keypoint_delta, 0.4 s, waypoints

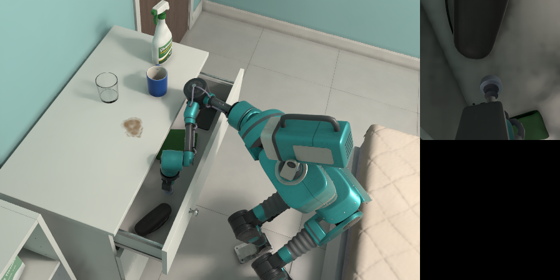R -47 1358 773, -3 100 -6, -97 -1 26, 0. Camera 1405, 6 80 60, 100 -8 0

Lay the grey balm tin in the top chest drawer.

R500532498537501489460500509
